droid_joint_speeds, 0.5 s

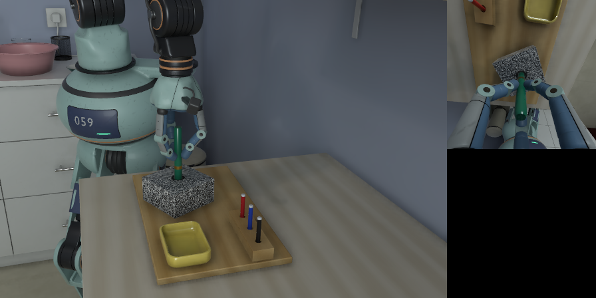R joints -41 34 101 -8 40 131, 371 333 118, 0 0 -100, 9 -100 0, 9, tips 0 -14 147, 11 7 147, -10 6 145. Torso joints 281. Base. Camera 1126 563 446, -91 -17 -38, -19 98 2

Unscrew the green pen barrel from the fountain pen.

[0.00, 0.01, 0.00, 0.00, -0.01, 0.00, 1.00, 0.000, 0.000, 0.000, -0.006, 0.003, -0.003, 0.005, -0.002, -0.003, 0.000, 0.000, 0.000, 0.000]
